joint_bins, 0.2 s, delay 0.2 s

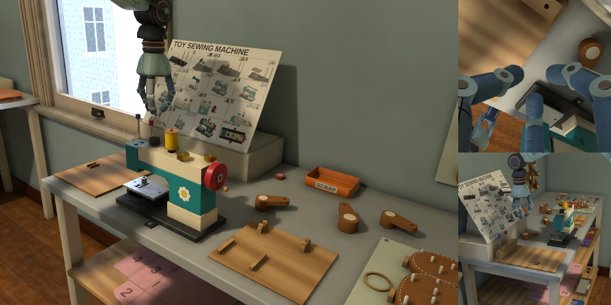R joints -2 35 73 -1 64 87, 579 18 180, -2 -1 -100, 9 -100 1, 25, tips 0 -20 147, 18 10 147, -17 10 146. Torso joints 271. Base. Camera -86 -706 435, 76 53 -37, 59 -81 5

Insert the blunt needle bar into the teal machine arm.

120 146 102 127 135 103 44 128 128 128 128 128 128 128 128 128 128 128 128 128
